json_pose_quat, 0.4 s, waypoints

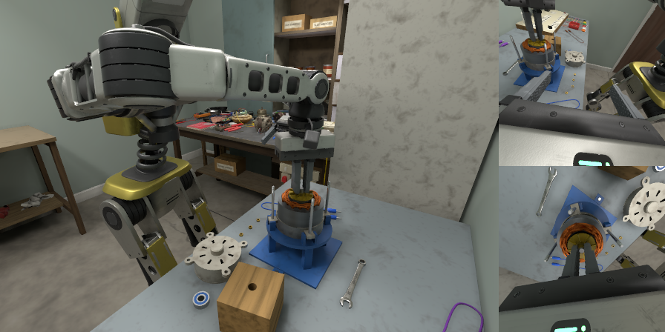R 484 -64 174, 1 0 -100, -83 -56 -1, 11. L 364 145 198, -18 -92 -35, -98 19 0, 110. Base. Camera 592 -540 426, -41 83 -39, 90 43 -2
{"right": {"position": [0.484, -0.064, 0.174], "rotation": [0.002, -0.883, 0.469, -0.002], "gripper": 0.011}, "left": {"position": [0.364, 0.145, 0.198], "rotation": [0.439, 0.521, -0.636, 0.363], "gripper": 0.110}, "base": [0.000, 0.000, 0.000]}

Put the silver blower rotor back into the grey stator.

{"right": {"position": [0.483, -0.064, 0.159], "rotation": [0.000, -0.883, 0.469, 0.001], "gripper": 0.000}, "left": {"position": [0.365, 0.145, 0.198]}}
